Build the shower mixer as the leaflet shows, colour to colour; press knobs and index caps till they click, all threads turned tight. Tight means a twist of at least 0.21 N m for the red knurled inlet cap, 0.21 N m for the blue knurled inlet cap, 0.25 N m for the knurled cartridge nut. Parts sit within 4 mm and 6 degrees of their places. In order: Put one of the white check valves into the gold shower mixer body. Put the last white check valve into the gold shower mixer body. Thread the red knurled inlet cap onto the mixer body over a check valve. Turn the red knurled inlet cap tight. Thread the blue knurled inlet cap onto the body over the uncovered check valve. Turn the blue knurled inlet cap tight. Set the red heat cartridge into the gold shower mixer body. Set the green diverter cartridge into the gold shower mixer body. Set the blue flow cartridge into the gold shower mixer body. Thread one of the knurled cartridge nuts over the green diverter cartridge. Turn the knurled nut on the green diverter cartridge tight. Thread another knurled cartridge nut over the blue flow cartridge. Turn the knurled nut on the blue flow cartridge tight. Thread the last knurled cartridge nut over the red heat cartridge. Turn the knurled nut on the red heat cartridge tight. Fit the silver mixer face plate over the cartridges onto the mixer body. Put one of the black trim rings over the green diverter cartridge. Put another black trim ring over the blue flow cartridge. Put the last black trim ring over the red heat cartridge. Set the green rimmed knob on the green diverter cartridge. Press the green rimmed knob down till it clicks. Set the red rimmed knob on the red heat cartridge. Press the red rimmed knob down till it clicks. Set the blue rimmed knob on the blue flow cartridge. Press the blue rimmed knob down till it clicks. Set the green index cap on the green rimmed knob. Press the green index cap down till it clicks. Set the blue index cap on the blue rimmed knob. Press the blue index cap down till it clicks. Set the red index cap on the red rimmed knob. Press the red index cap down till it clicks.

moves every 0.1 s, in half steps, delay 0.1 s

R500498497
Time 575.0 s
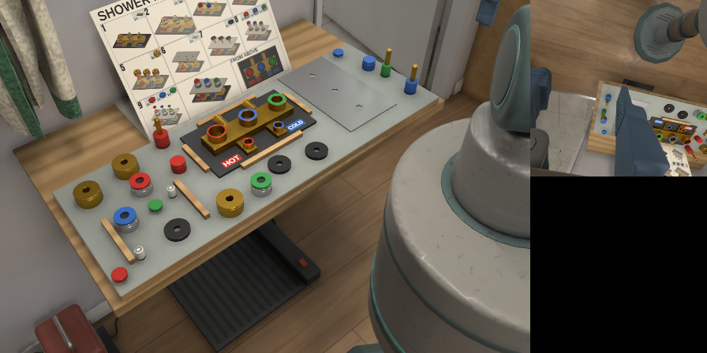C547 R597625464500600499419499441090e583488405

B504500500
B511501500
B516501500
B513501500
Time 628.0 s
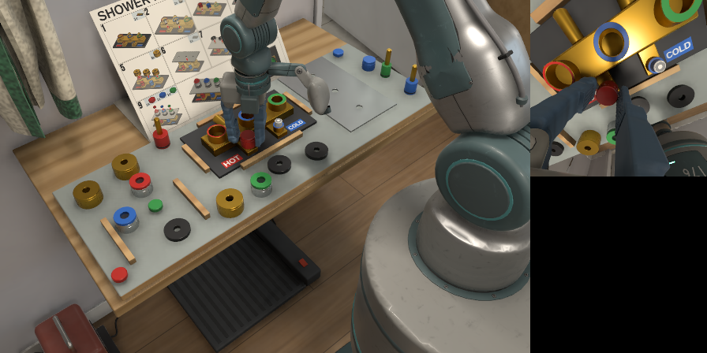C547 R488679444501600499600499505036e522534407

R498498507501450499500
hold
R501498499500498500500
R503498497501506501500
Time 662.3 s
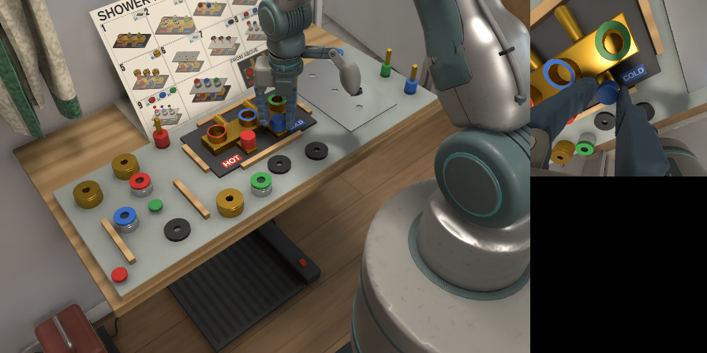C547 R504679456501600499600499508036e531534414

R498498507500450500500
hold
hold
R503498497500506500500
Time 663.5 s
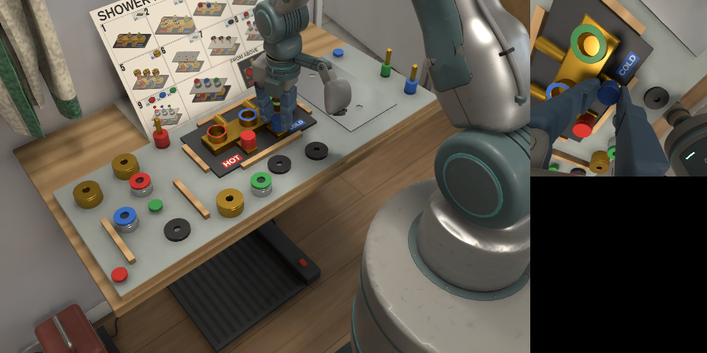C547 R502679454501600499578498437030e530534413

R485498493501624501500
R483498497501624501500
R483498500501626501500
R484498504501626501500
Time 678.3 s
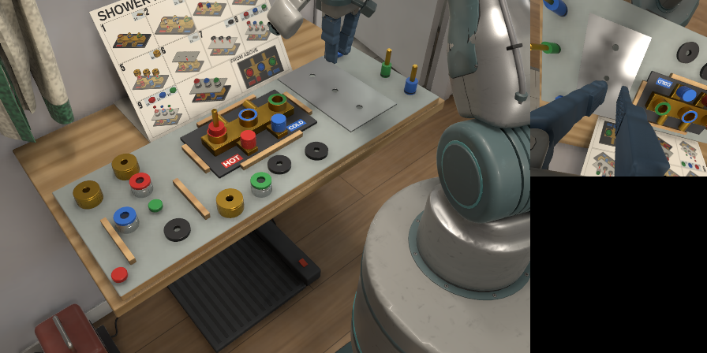C547 R535660491500600499424499435020e554534423

R602504560
R601506558501498499500
R594508554
R580512545
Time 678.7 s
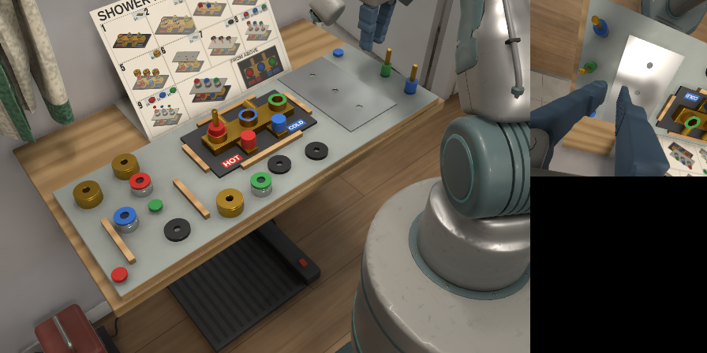C547 R553662502499600498424498435020e561538429

R549516528
R521518510
R503512500
hold
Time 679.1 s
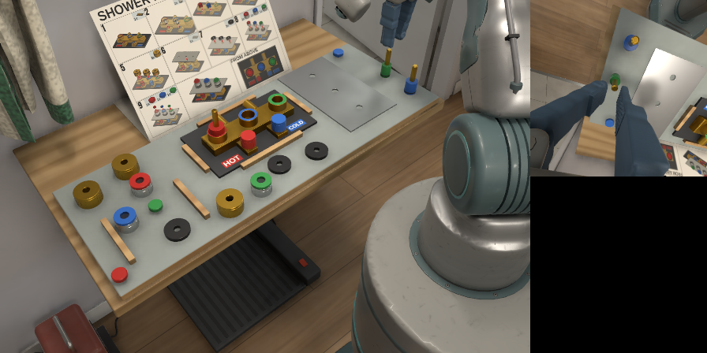C547 R564665509499600498424498435020e567543434

hold
R500498497
hold
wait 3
R496496496
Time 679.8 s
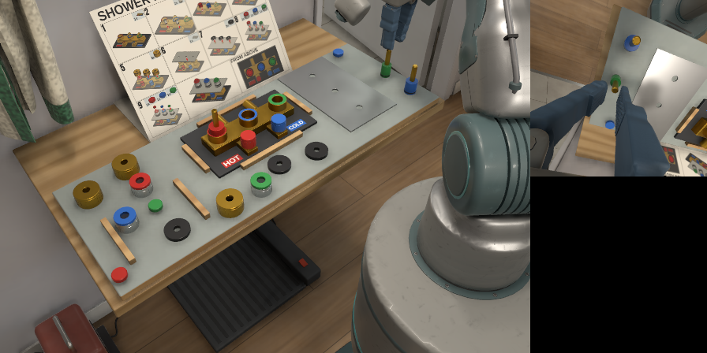C547 R564666509500600499424499435020e567544434

hold
hold
hold
R497508497
R494522494
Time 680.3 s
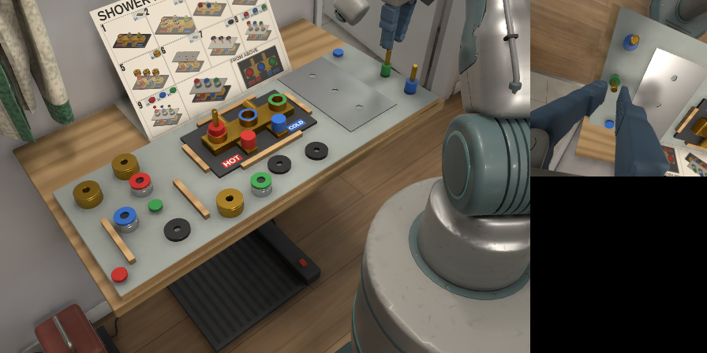C547 R564666509500600499424499435020e566544434

R494540494
R497546497
R500542497
R501530499
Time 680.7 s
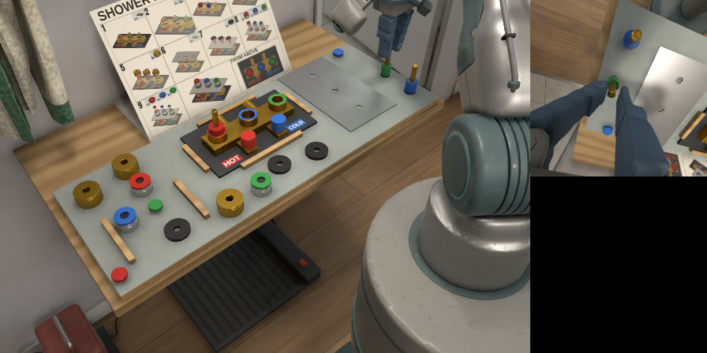C547 R563673508500600498424499435020e566547437

R501516499
R503508500
hold
hold
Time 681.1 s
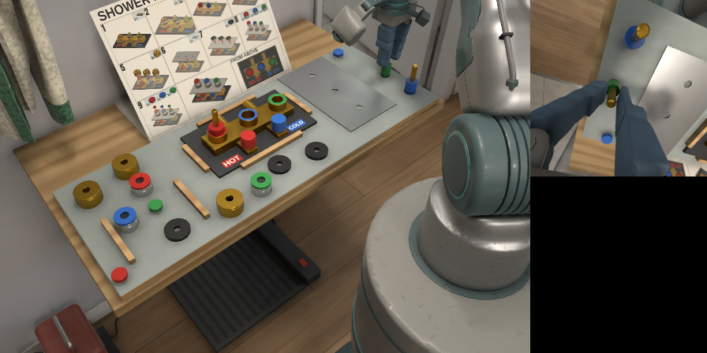C547 R564678509500600498424499435020e566550439

hold
R500498497500500500481
hold
hold
R499496499
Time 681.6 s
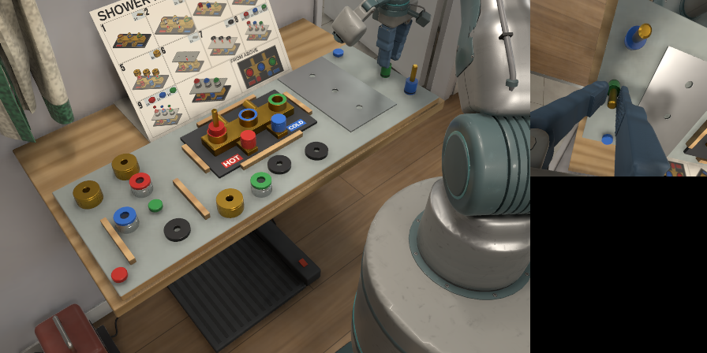C547 R564679509500600498424499435012e566550439

hold
hold
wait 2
R497482494
R489468491
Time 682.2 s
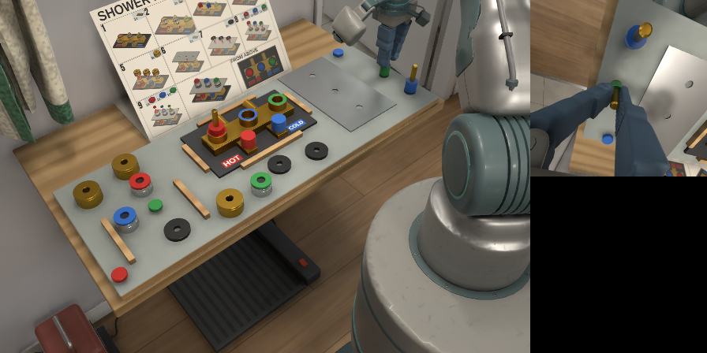C547 R564679509500600498424499435010e566550439

R462460478
R433464462
R410468450
R403470446500502500500
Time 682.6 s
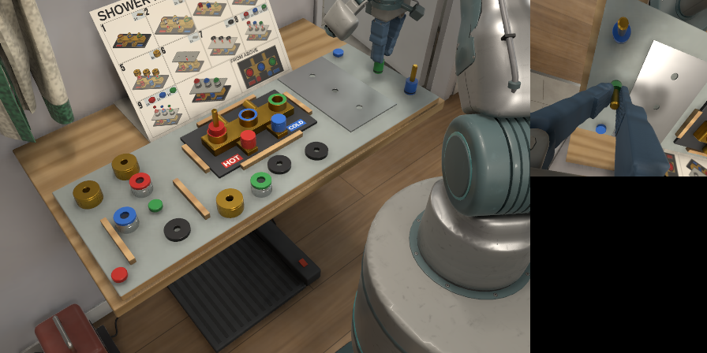C547 R557672505500600499424499435010e563545435

R402474447
R402474447
R401476446499502501500
R401474446
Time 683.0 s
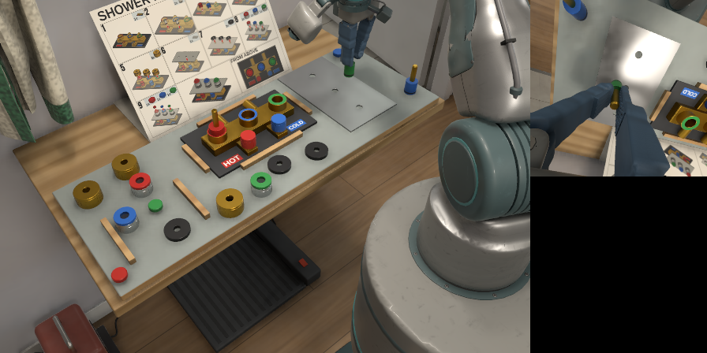C547 R537667495500600499424500435010e553538427

R402474444
R402474444
R402476444500502500500
R403478449
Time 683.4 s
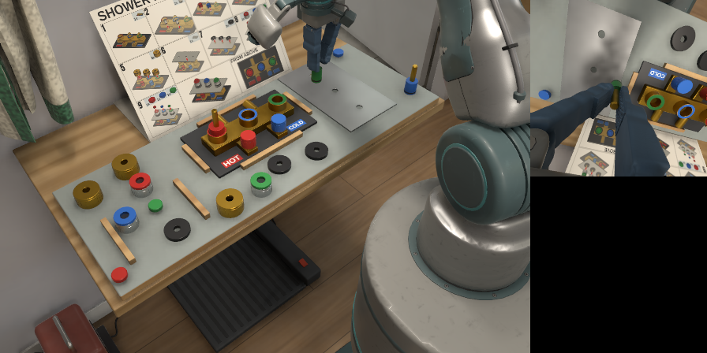C547 R517663484501600499423500436010e543533419

R413484453500502503500
R429492461
R457504475
R482512490
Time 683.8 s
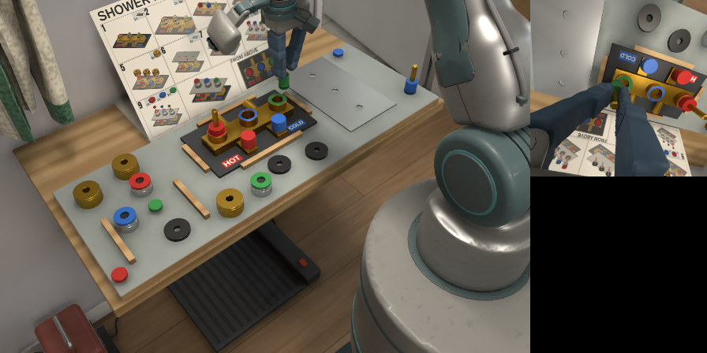C547 R500660474500600499422500437010e535532413

R497512497
hold
hold
R503498497
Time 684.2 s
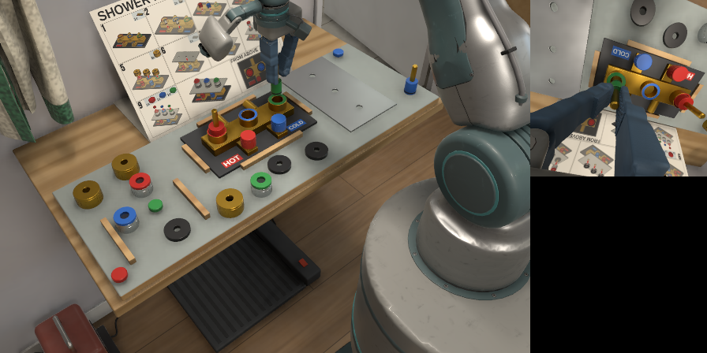C547 R497662473500600499422499437010e534533414

hold
R501498499
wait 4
R501498499
hold
hold
hold
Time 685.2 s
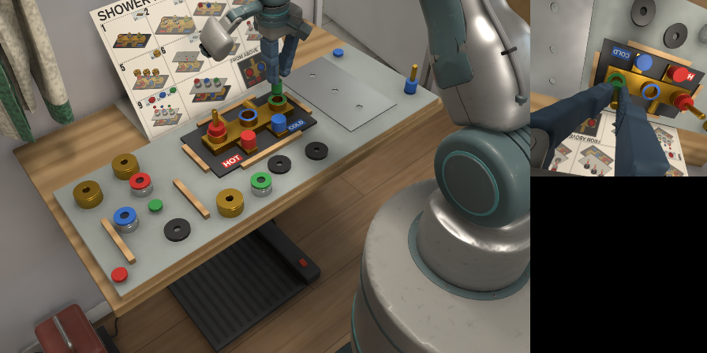C547 R498662473500600499422499437010e534533414

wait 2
R501506496
R501516496
R501520496
R501518499
R501516499
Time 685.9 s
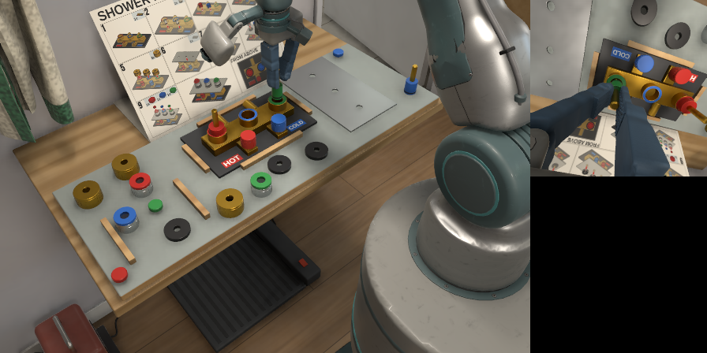C547 R498665473500600499422499437010e533534415

R501516499
R500514497
R500514497
R501512499
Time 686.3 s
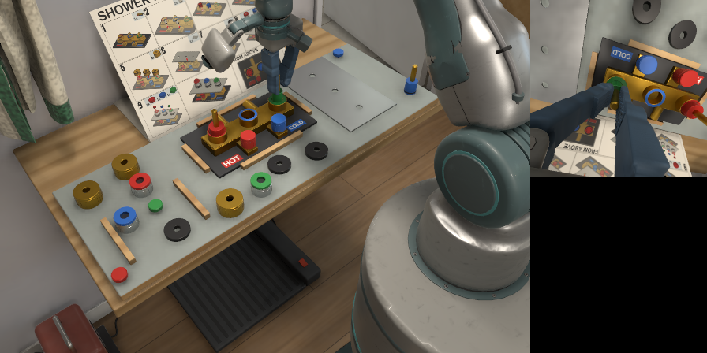C547 R498669473500600499422499437010e532536417

R501508499
hold
hold
hold
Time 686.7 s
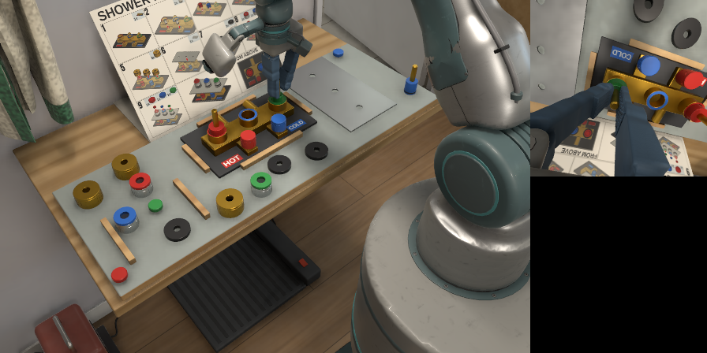C547 R498671473500600499422499437010e532537418

R501498499500500500510
R501498499500500500509
hold
hold
R500498497
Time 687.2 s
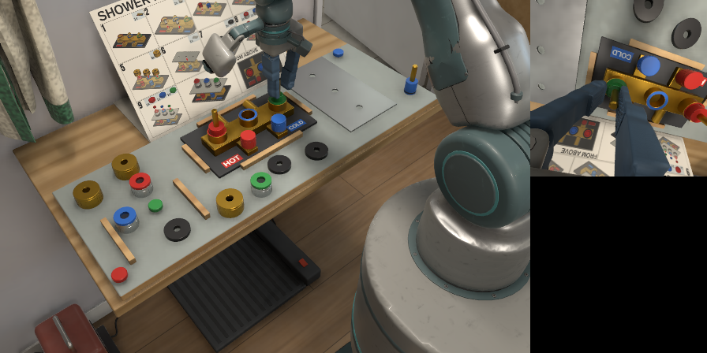C547 R498671473500600499422499437020e532537418

R497498497
hold
R499498496
hold
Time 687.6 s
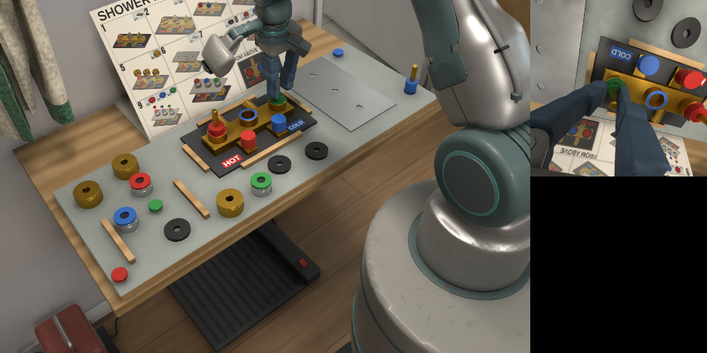C547 R497671472500600499422499437020e531537418

hold
hold
R500482500
R500462500
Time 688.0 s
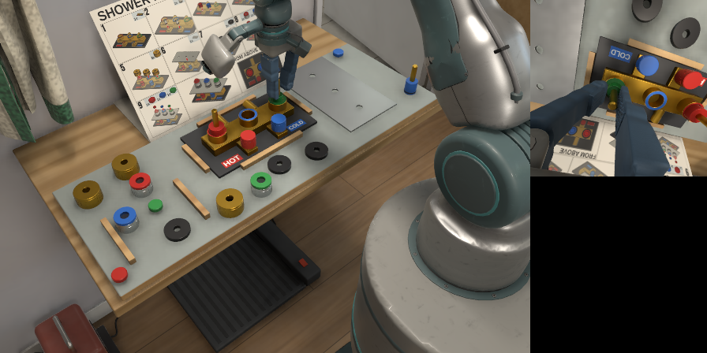C547 R497671472500600499422499437020e531537417

R501438499
R504426499
R514438500
R528462503
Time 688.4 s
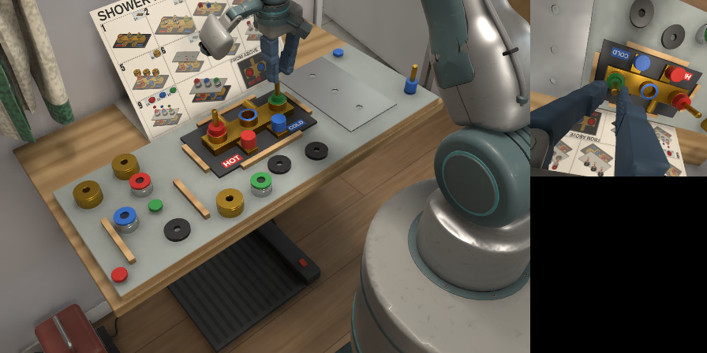C547 R498658472500600499422499437020e535530412

R558486511
R587498519
R607504525500498500500
R613506525
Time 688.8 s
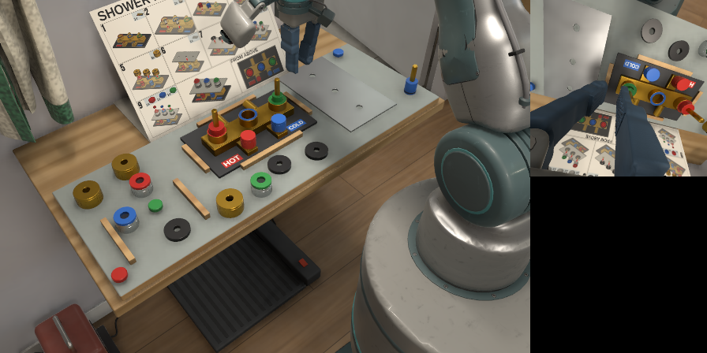C547 R514657476499600499423499437020e543528413

R613506525
R614508523500498497500
R611508523
R611508523
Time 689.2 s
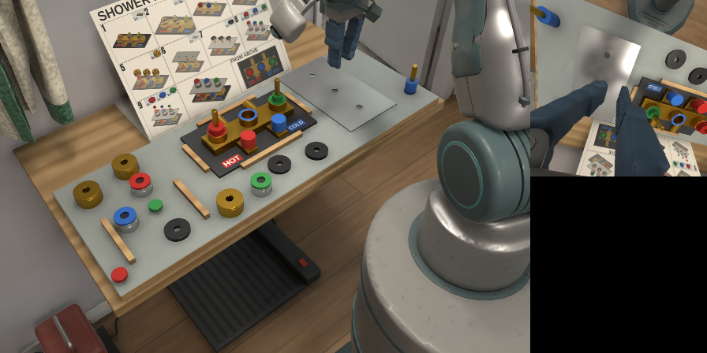C547 R536659482499600498423498436020e554528416

R611506523
R614506523501498499500
R613506525
R610506525
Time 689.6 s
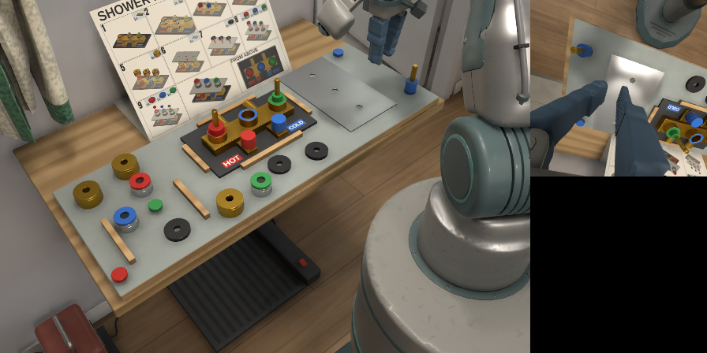C547 R559661487499600499424498435020e564530420

R597510520
R582516516
R549518508
R521518502
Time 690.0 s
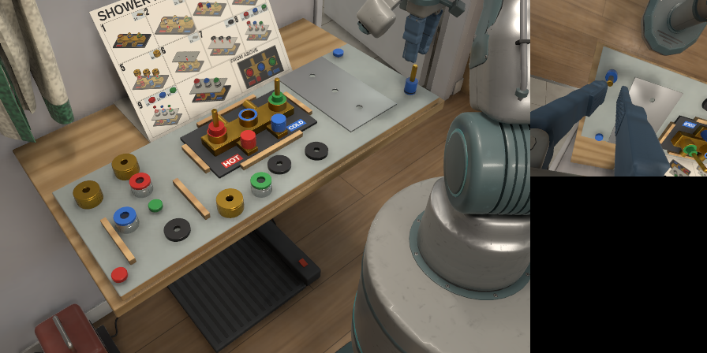C547 R575664491499600499424498435020e571532423

R503510500501498499500
R499504499
hold
hold
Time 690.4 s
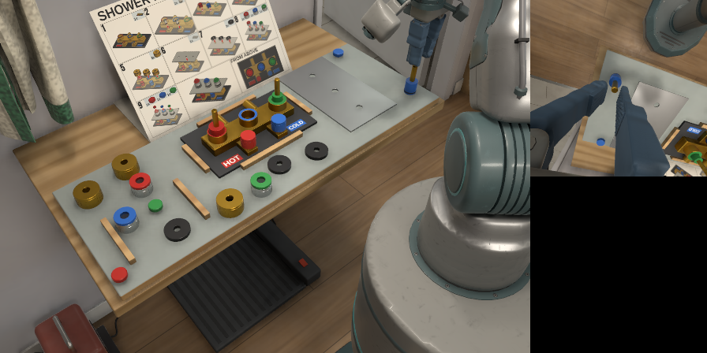C547 R576666492499600499425499434020e573534425

hold
hold
R499498496
hold
hold
R499496499
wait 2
R499510496
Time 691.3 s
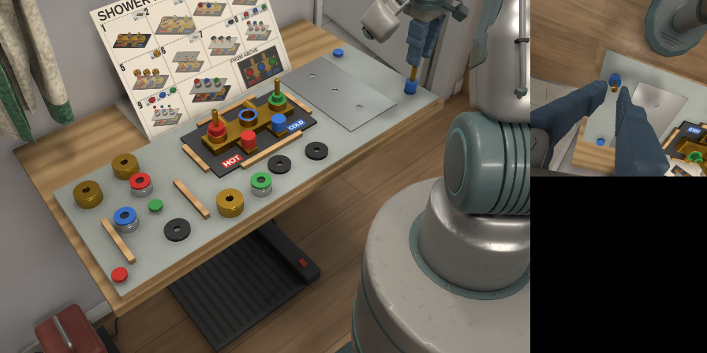C547 R576666491499600499425499434020e573534425

R497522497
R499540499
R497546500
R499542499
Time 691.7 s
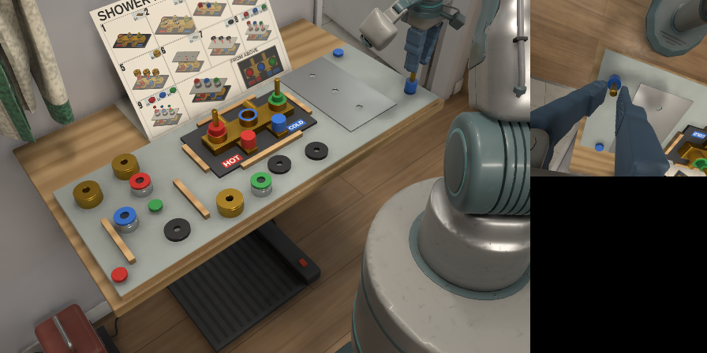C547 R576673491499600499425499434020e573538429

R499530499
R501516499
R503508500
hold
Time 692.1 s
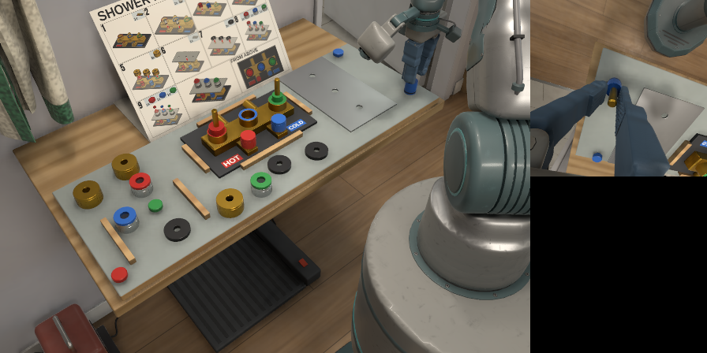C547 R576678492499600499425499434020e573540431

hold
R500498497
R500498497500500500481
hold
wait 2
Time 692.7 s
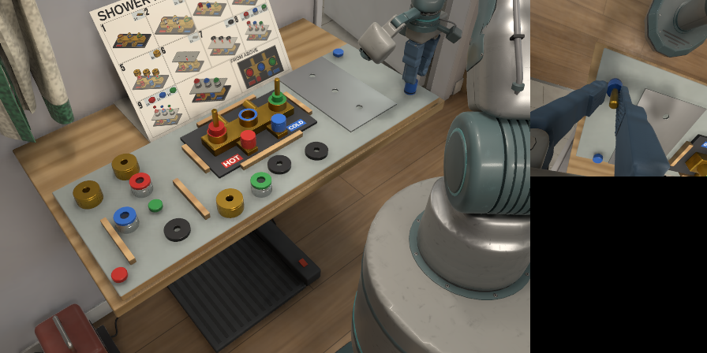C547 R576679492499600499425499434018e573541432

hold
hold
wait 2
R496480496
R485464493
